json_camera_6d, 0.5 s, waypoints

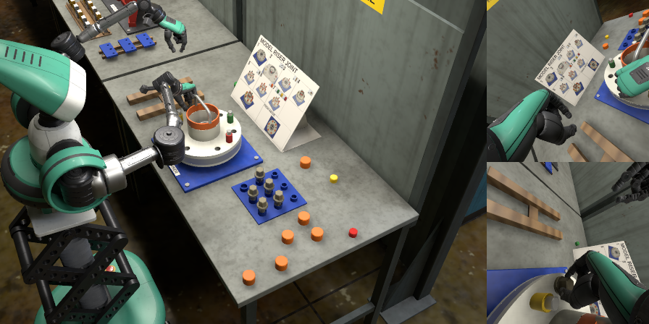R -210 -212 2016, 32 71 63, 18 -69 70, 10, tips 15 30 124, 15 65 125, 6 45 63, -10 43 56, -22 42 51. L -257 -441 2033, 1 71 70, -100 3 -2, 5, tips 15 -33 124, 15 -61 125, 7 -43 74, -10 -40 66, -22 -39 60. Base. Camera 2220, -1 -72 -70
{"right": {"position": [-0.210, -0.212, 2.016], "rotation": [-0.931, 0.110, 0.347, 0.177, -0.694, 0.697], "gripper": 0.010, "thumb": [0.015, 0.030, 0.124], "index": [0.015, 0.065, 0.125], "middle": [0.006, 0.045, 0.063], "ring": [-0.010, 0.043, 0.056], "little": [-0.022, 0.042, 0.051]}, "left": {"position": [-0.257, -0.441, 2.033], "rotation": [0.030, 0.703, -0.710, -1.000, 0.027, -0.016], "gripper": 0.005, "thumb": [0.015, -0.033, 0.124], "index": [0.015, -0.061, 0.125], "middle": [0.007, -0.043, 0.074], "ring": [-0.010, -0.040, 0.066], "little": [-0.022, -0.039, 0.060]}, "base": [0.000, 0.000, 0.000]}

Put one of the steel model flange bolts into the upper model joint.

{"right": {"position": [-0.211, -0.217, 2.011], "rotation": [-0.932, 0.111, 0.346, 0.177, -0.693, 0.699], "gripper": 0.014, "thumb": [0.015, 0.027, 0.124], "index": [0.015, 0.068, 0.126], "middle": [0.006, 0.045, 0.063], "ring": [-0.010, 0.042, 0.057], "little": [-0.022, 0.042, 0.050]}, "left": {"position": [-0.258, -0.441, 2.033], "rotation": [0.030, 0.703, -0.710, -1.000, 0.027, -0.016], "gripper": 0.005, "thumb": [0.014, -0.032, 0.124], "index": [0.015, -0.062, 0.126], "middle": [0.007, -0.043, 0.074], "ring": [-0.010, -0.040, 0.066], "little": [-0.021, -0.039, 0.059]}, "base": [0.000, 0.000, 0.000]}
